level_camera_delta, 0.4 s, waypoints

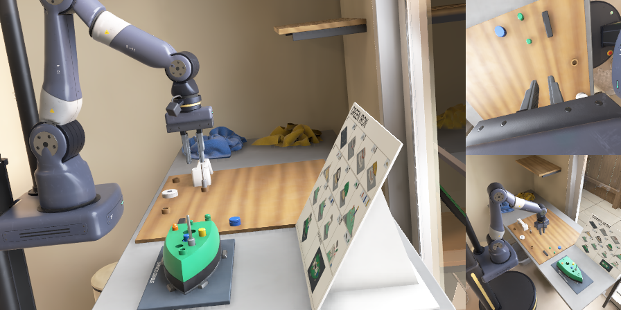R -132 322 1438, 0 100 0, -100 0 3, 20. Base. Camera 1269, -3 22 97, 99 12 0

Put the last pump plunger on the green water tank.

R498517659501500500500 B500500500
